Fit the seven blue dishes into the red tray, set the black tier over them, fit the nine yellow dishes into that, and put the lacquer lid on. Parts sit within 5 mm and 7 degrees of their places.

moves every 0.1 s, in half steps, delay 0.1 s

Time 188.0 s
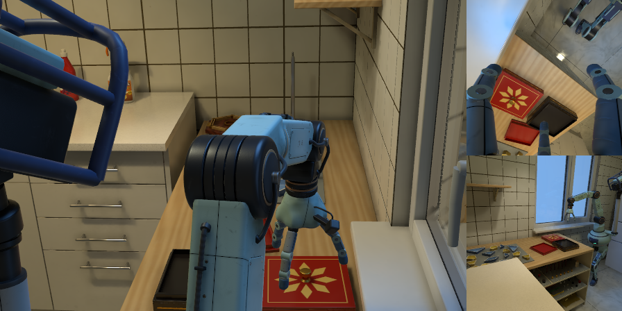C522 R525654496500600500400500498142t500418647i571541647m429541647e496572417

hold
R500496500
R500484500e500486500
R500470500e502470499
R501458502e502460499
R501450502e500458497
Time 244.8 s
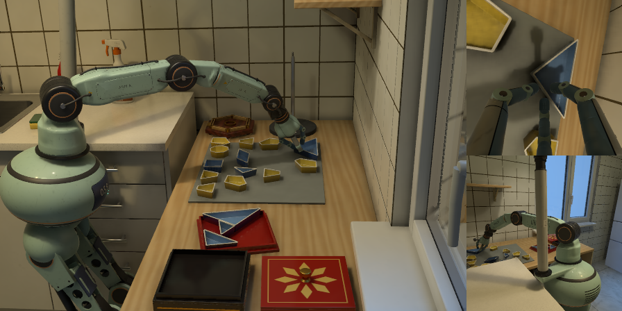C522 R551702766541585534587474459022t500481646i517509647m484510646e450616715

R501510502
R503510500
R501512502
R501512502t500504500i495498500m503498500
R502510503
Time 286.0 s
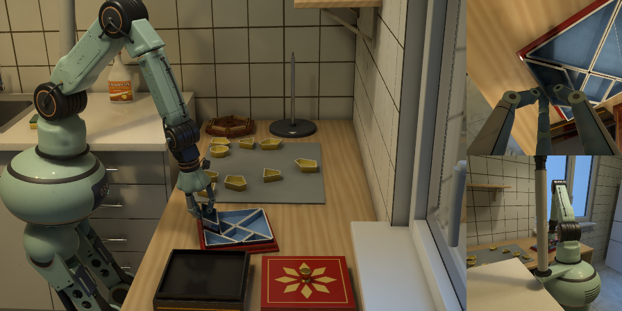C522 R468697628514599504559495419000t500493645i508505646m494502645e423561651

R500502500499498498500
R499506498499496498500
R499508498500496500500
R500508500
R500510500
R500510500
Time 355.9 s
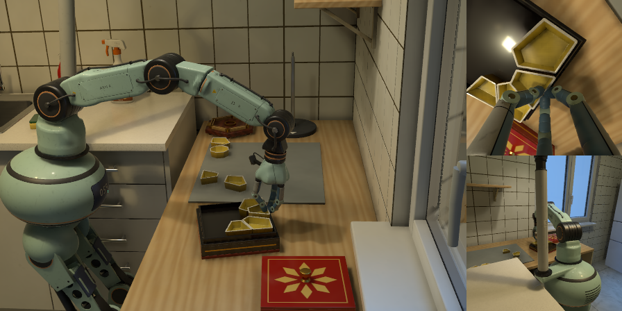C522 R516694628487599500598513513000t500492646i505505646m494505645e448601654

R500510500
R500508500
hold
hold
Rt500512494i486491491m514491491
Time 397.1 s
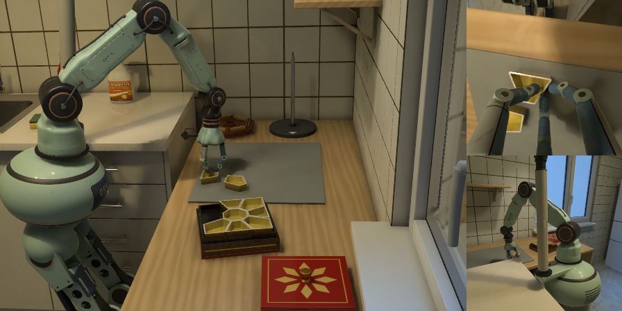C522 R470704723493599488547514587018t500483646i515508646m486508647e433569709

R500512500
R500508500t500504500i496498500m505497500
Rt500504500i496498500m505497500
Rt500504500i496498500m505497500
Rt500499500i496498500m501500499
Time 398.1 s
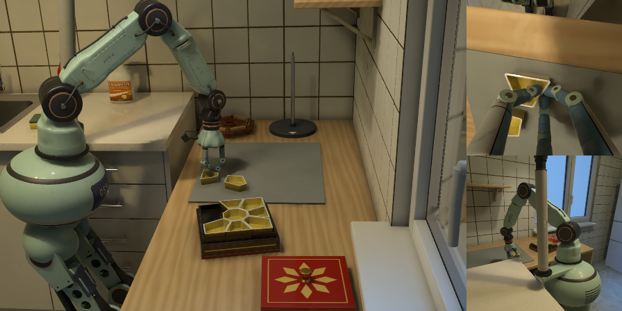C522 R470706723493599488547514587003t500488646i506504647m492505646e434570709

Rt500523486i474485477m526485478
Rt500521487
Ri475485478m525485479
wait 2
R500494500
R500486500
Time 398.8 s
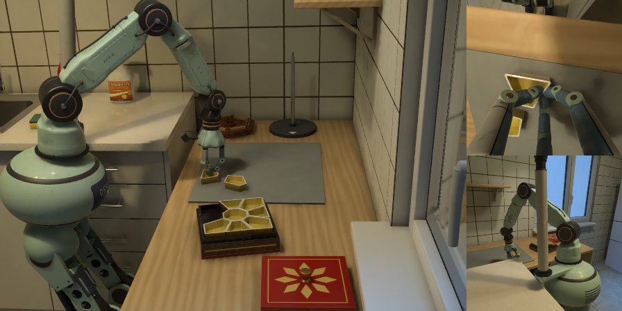C522 R470706723493599488547514587000t500490646i505503645m495503645e434570709

R500468500
R500448497
R500434490
R502432476
R504444446500496500500
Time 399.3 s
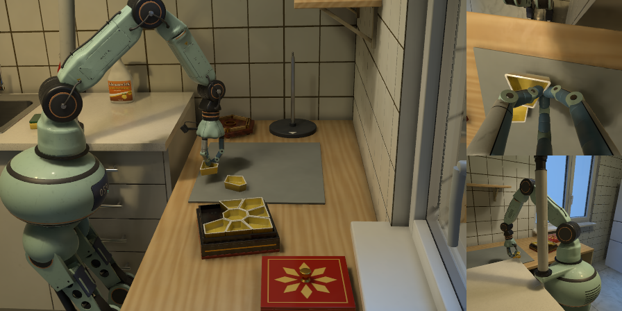C522 R470695722493599488547514587000t500490646i505503645m495503645e429563707

R505458418498494501500
R506476394498494501500
R507490378500492500500
R507498373500490500500
R507500373499490498500
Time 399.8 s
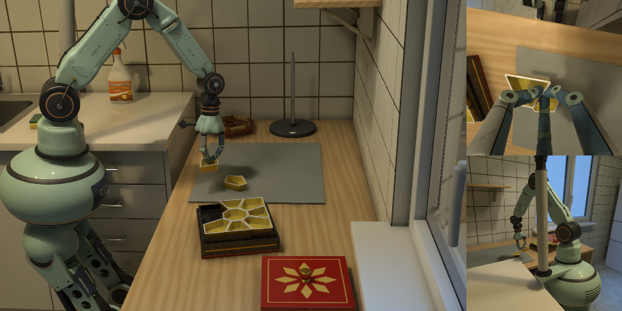C522 R472685699494599488543513589000t500490646i505503645m495503645e424555693

R507500373497492500500
R506500371497492500500
R508500370499490498500
R508500370499490498500
R509500371497492500500
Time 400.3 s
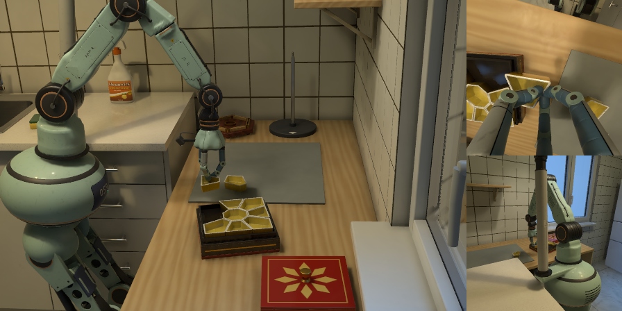C522 R473685664496599488535513593000t500490645i505503645m495503645e424554677

R508500377497492500500
R506504394498492501500
R506510414498494501500
R504516444497496500500
R503516472
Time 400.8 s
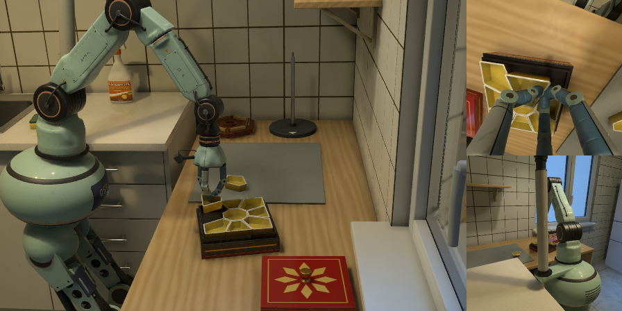C522 R475686634496599488528513595000t500490645i505503645m495503645e425558662

R501510492
hold
hold
hold
hold
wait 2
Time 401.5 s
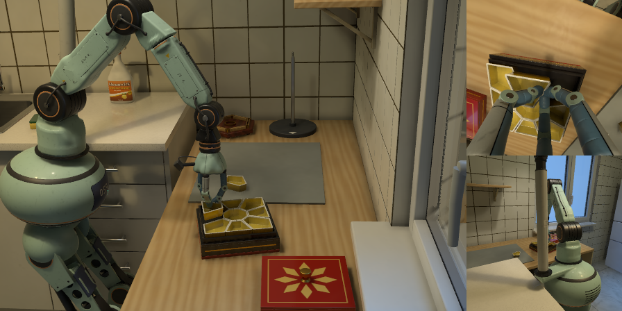C522 R475688630497599486527514595000t500490645i505503645m495503645e426560660

R499502498
R498506497503500500500
R499508498
R500510500
R500510500
R500510500
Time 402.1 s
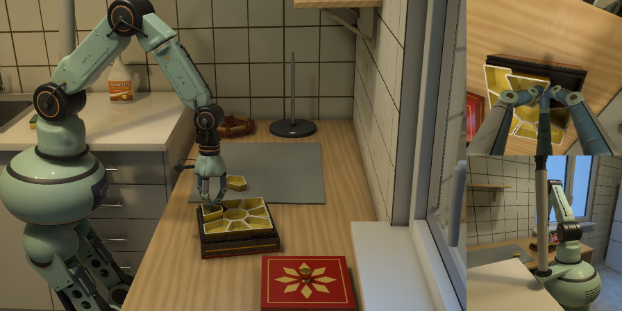C522 R475690630496599488527513595000t500490645i505503645m495503645e427561659

R500510500
R500510500
R500510500
R500510500
R500510500
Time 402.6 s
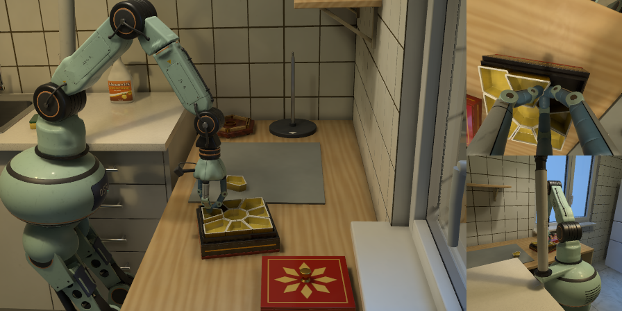C522 R475693630496599488527513595000t500490645i505503645m495503645e428563659

R500510500
R500510500
R500510500
R500506500
hold
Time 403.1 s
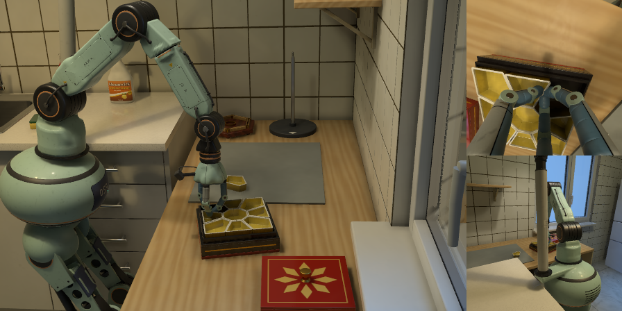C522 R475696630496599488527513595000t500490645i505503645m495503645e430564658

hold
R498500501t500516491i480488485m520488486
Rt500506498i493496496m507496496
R500500500t500499500i501500500m499500500
Rt500497500i503501500m497501500
Rt500495499i504502499m496502499
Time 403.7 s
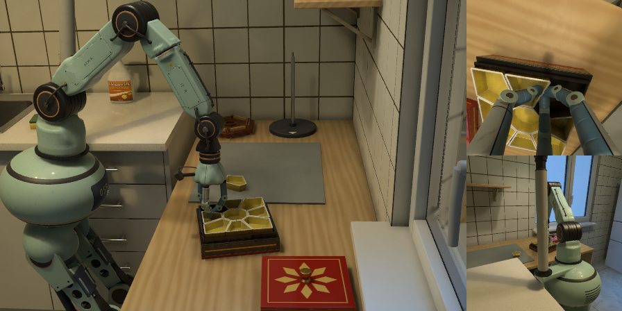C522 R475696630496599488527513595003t500488646i506504646m493505646e430564658

Rt500494500i507504500m494503500
Rm494503501
Rt500499501
hold
Ri501500500
hold
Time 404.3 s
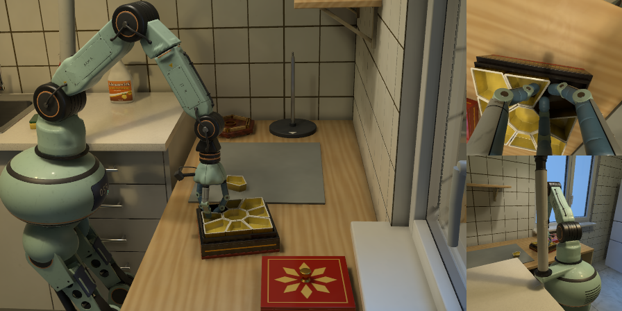C522 R475696630496599488527513595017t500483647i514508646m486508646e430564658

hold
R500494500
R500484500
R500468500
R501458504
R506462524
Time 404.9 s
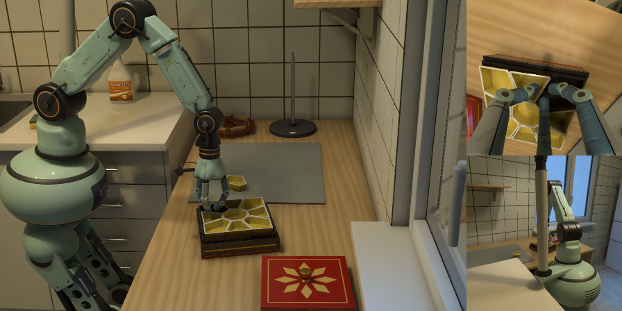C522 R475691630497599488527513595017t500483647i514508646m486508646e428562659

R512474549
R522488587500498500500
R529498622498496501500
R535500643498496501500
R538500650500496500500
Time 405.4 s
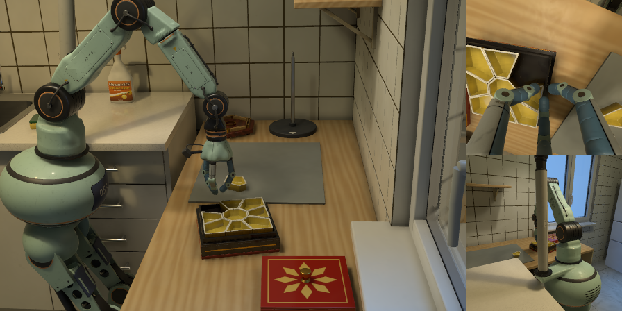C522 R480686652496599486525514596017t500483647i514508646m486508646e427558669

R536502654500496500500
R538506656502496499500
R538522656502496499500
R537538649500496500500
R532550629501496502500
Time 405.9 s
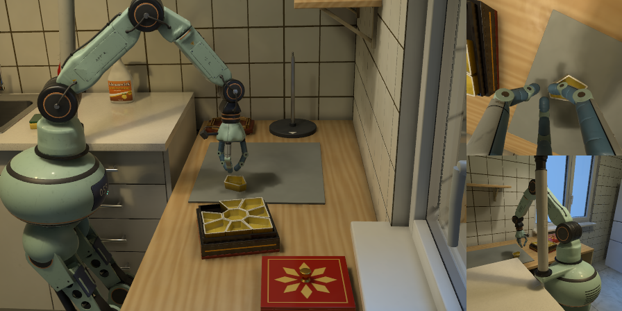C522 R491689693497599485522515596017t500483647i514508646m486508646e433563690

R526554602503496500500
R516542566
R509522531
R503508510
hold
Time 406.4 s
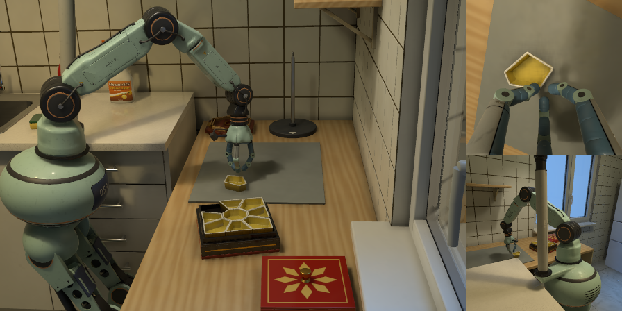C522 R496699713497599485520515597017t500483647i514508646m486508646e440576703

R500500500
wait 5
R499502498
R498506497
R496508495
R496508495
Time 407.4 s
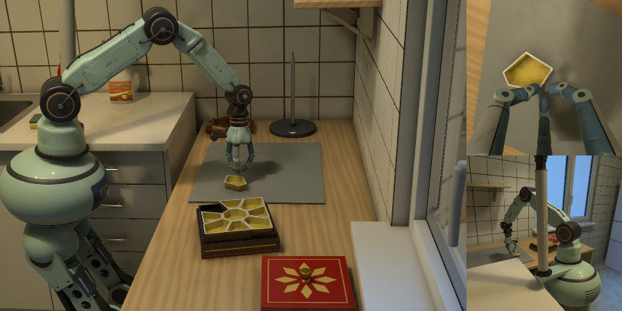C522 R495700713497599486520514597017t500483647i514508646m486508646e440576702

R494508495
R494508495
R496508495
R499510498
R500510500
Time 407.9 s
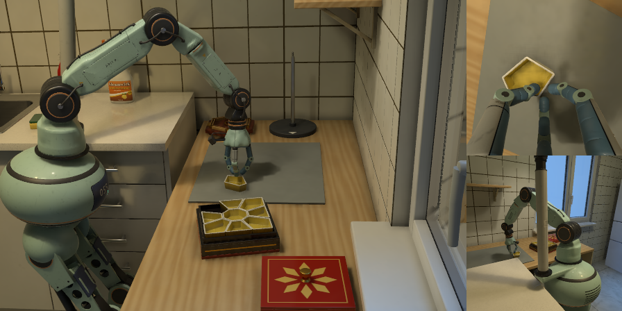C522 R494702712497599486520514597017t500483647i514508646m486508646e440576702

R500512500
R500512500t500505500i496498501m503498501
R500512500
R500508500t500506500i496498500m504498500
Rt500505500i494497500m505497500
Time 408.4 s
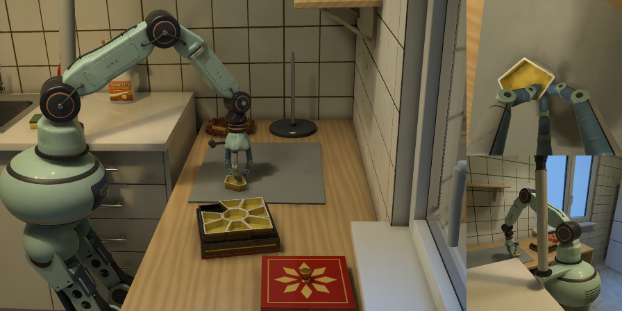C522 R494705712497599486520514597012t500487647i512507647m488507647e441578702

Rt500505500m505497500
Rt500500499i495497499m503498499
Rt500506497i494495496m506496496
Rt500515491i484489488m516490488
Rt500523486i476485480m524485481
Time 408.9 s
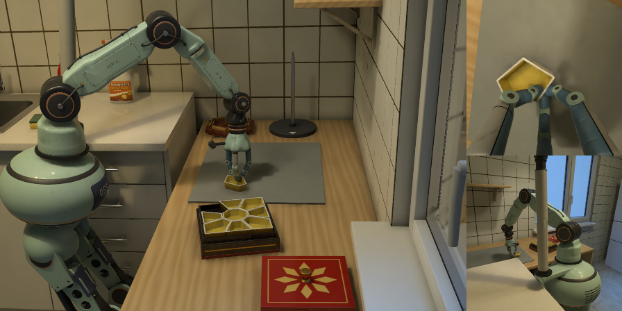C522 R494706712497599486520514597003t500489647i507505647m492505647e441579702

R500498500t500525485i474483478m525484479
R500492500t500524485
R500476500i476483479
R500456500t500523485m525484478
R498442507m525484479
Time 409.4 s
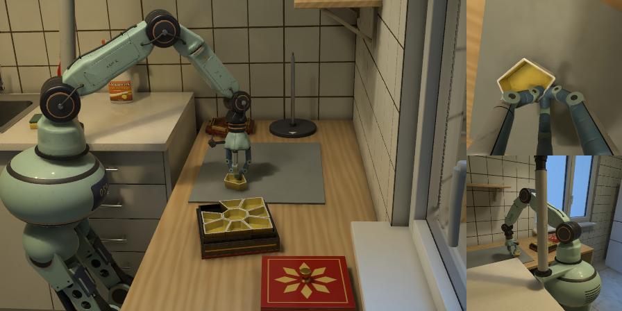C522 R494703712497599486520514597000t500492646i505505646m494505645e441577702

R494432515498494501500
R484436535498484501500
R473448559500474500500
R464466574501468502500
R463488577500466503500
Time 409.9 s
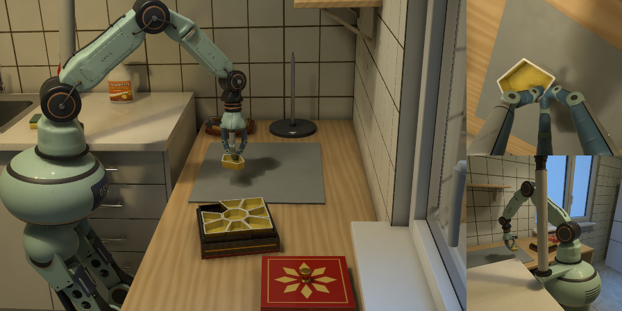C522 R491687719499599486509514599000t500492646i505505646m495505645e432566704

R472504562500472503500
R483512536500484500500
R492512516500492500500
R496506505
Ri477482479
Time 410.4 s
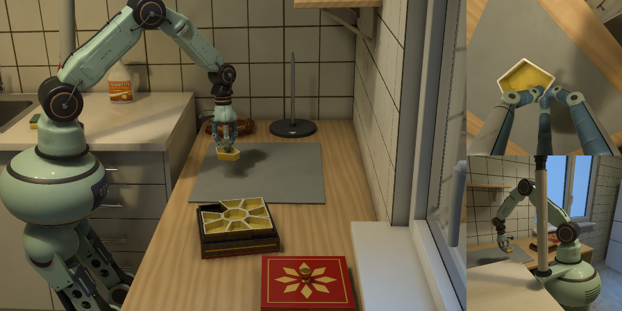C522 R484687733501599485488515598000t500492646i505505646m495505645e429566711

hold
hold
Ri474484478 B500499500
B500497500
B500493500
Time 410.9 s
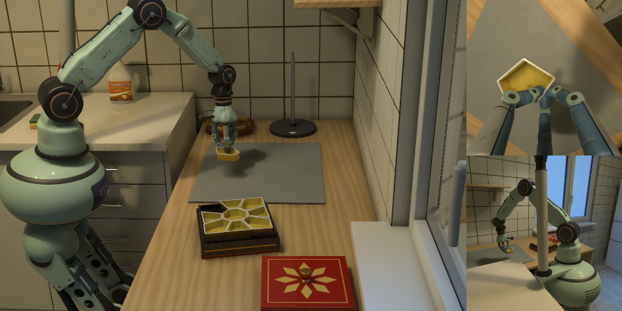C522 R484688733501599485488515598000t500492646i505505646m495505645e429566711

B500489500
B500486500
B500482501
B500479501
B500476501
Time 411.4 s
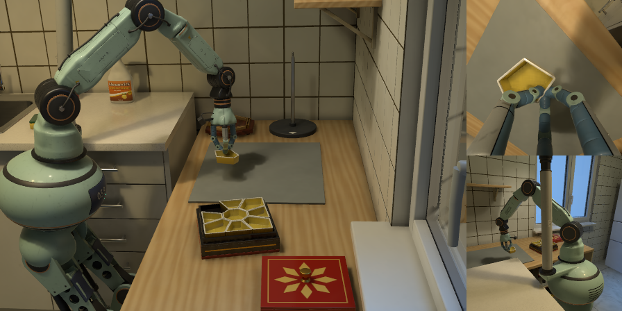C522 R483688726501599485488515598000t500492646i505505646m495505645e429566705

B500473500
B500471500
B500469501
B500466501
B500465501
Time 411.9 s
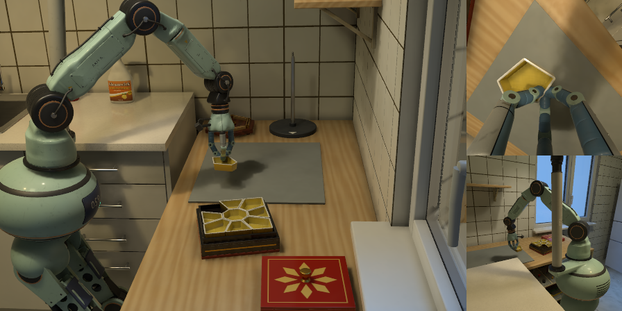C522 R482688710501599485487515598000t500492646i505505646m495505645e427566690

B500463501
B500462501
B500462501
B500462501
B500461501
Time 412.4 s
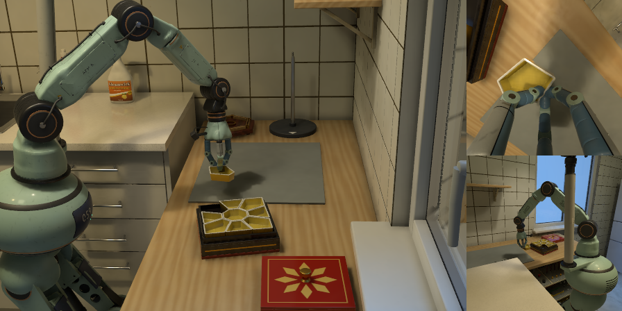C522 R480688690501599485487515598000t500492646i505505646m495505645e425566670

B500462501
B500463501
B500463501
B500465501
B500466501
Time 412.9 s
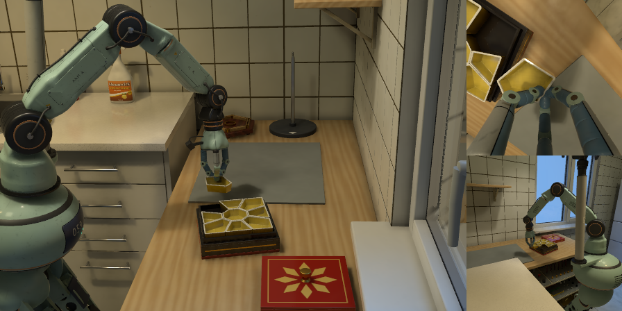C522 R477688670501599485487515598000t500492646i505505646m495505645e423566650

B500469500
B500471500
B500474501
B500476501
B500479500
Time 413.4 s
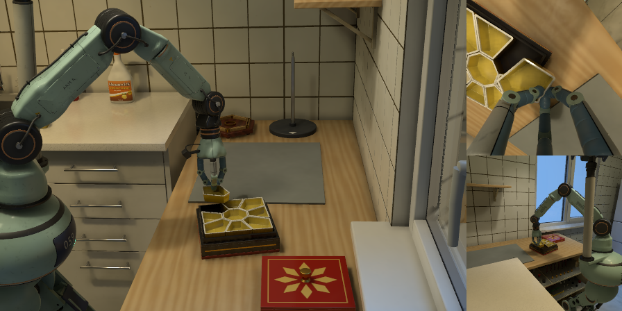C522 R476688655501599485486515598000t500492646i505505646m495505645e421566633

B500482500
B500486501
B500490501
B500493500
R501500502
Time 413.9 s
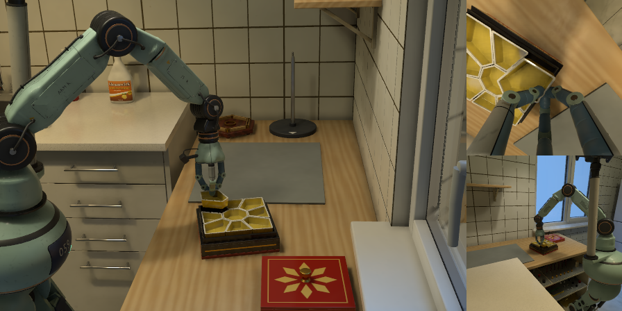C522 R475688647501599485486515598000t500492646i505505646m495505645e420566625

hold
hold
hold
hold
hold
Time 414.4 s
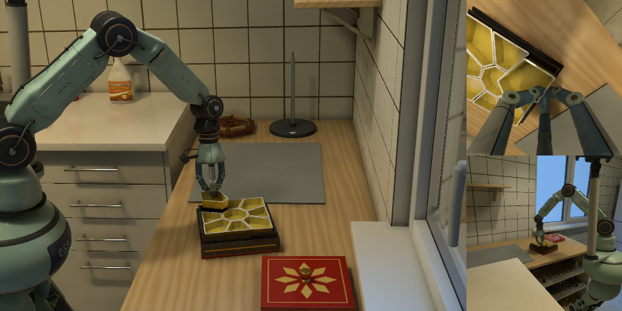C522 R475688646501599485486515598000t500492646i505505646m495505645e421566624

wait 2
R500502500
R499504498
R499506498499502498500
R499506498
R499508498
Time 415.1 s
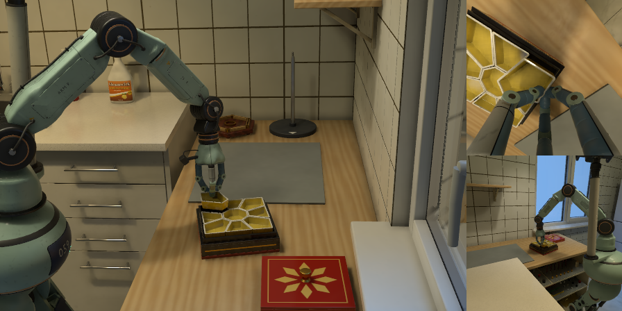C522 R475688646502599485487515598000t500492646i505505646m495505645e421566624

R499508498
R500510500
R500510500
R500510500
R500510500
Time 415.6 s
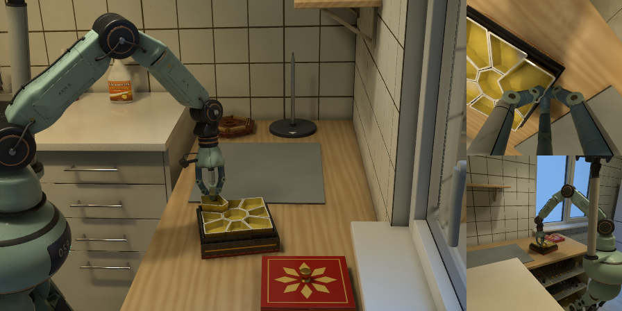C522 R475691646502599485487515598000t500492646i505505646m495505645e422567625

R500510500
R500510500
R500510500
R500510500
R500510500
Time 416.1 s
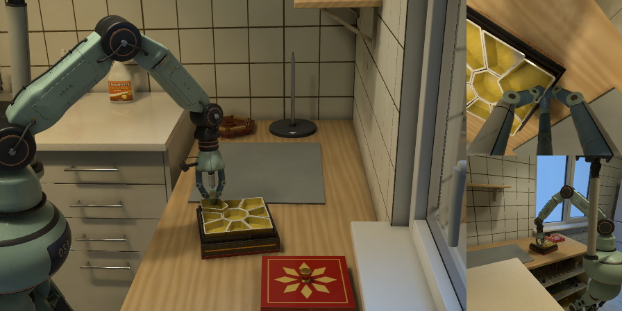C522 R475694646502599485487515598000t500492646i505505646m495505645e423569625

R500510500
R500506500
R500502500
R500500500
hold
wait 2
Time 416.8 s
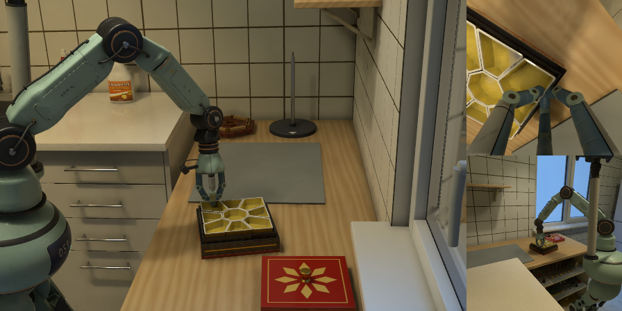C522 R475696646502599485487515598000t500492646i505505646m494505645e423570625

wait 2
Rt500513493i485490489m515491490
Rt500501499i498499499m502499499
Rt500498500i502501500m498501500
Rt500496500i503502500m497502500
Rt500494500i507503500m495503500
Rt500493499i507503500m494502500
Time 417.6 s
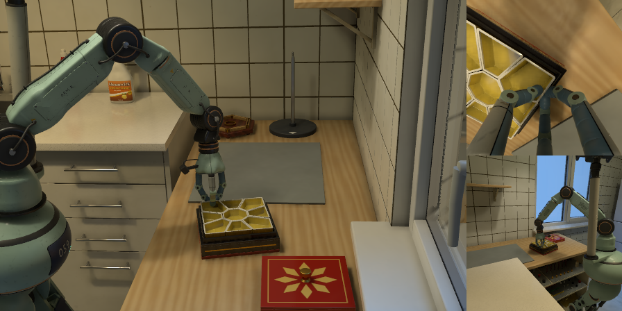C522 R475696646502599485487515598005t500488647i507506646m492506646e423570625

Rt500496500i508502501m495502501
Rt500499500i506502501
Ri504501501m498501501
Rm498501501
Rm497501501
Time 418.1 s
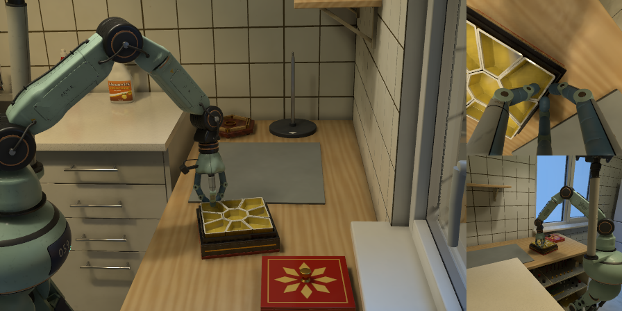C522 R475695646502599485487515598018t500483646i515509646m487508646e423570625

hold
Ri502500501
R500498500t500489500i512506501m487507501
R500494500i514507500m485508500
R500480500i509506500m489506500
R500460500i502502500m497501500
R507444492502500499500i498500500m502499500
